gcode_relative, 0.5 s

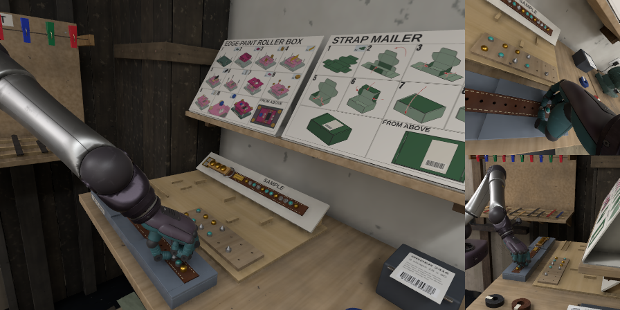R 463 -223 29, 0 0 -100, 90 -43 0, 2, tips 18 34 107, 19 57 109, 6 44 63, -10 43 57, -22 42 52. Base. Camera 207 -605 402, 69 66 -30, 71 -70 8

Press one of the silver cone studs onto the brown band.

G91 G1 X-2.2 Y1.8 Z-9.6 A0.0 B0.0 C0.0 S0.0
M100 (thumb) -0.8 2.2 -2.2
M100 (index) 0.0 -0.7 -1.2
M100 (ring) 0.2 0.0 -1.0
